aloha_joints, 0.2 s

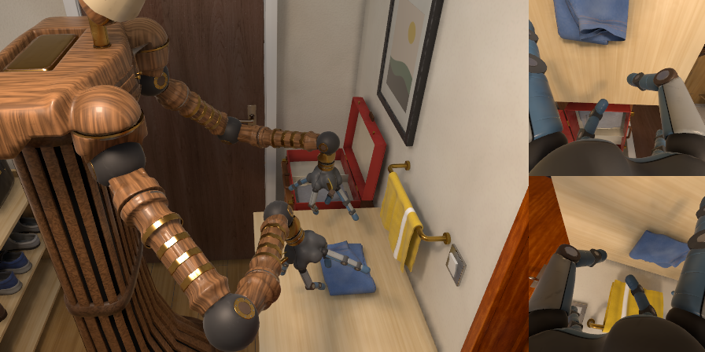R joints 57 70 -116 128 28 -78 18, 607 -179 283, 51 0 -86, 38 90 22, 57, tips 0 -38 179, 146 0 157, 0 38 179, -146 0 158. L joints 48 43 -76 95 43 -103 84, 668 226 220, -1 -1 -100, -67 -75 1, 58, tips 0 39 179, 146 0 158, 0 -39 179, -146 0 158. Torso joints 548. Base. Camera 381 -1128 1341, 4 81 -58, 100 -5 -1
[0.834, 0.744, -1.335, 1.659, 0.752, -1.800, 1.466, 0.30, 0.000, 0.039, 0.179, 0.146, 0.000, 0.158, 0.000, -0.039, 0.179, -0.146, 0.000, 0.158, 0.999, 1.218, -2.020, 2.236, 0.485, -1.366, 0.316, 0.29, 0.000, -0.038, 0.179, 0.146, 0.000, 0.157, 0.000, 0.038, 0.179, -0.146, 0.000, 0.158, 0.548, 0.000, 0.000, 0.000]

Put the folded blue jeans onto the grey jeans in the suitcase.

[0.775, 0.726, -1.289, 1.616, 0.726, -1.783, 1.578, 0.30, 0.000, 0.039, 0.179, 0.146, 0.000, 0.157, 0.000, -0.039, 0.179, -0.146, 0.000, 0.157, 1.044, 1.207, -2.043, 2.260, 0.425, -1.364, 0.345, 0.29, 0.000, -0.039, 0.179, 0.146, 0.000, 0.158, 0.000, 0.038, 0.179, -0.146, 0.000, 0.158, 0.548, 0.000, 0.000, 0.000]
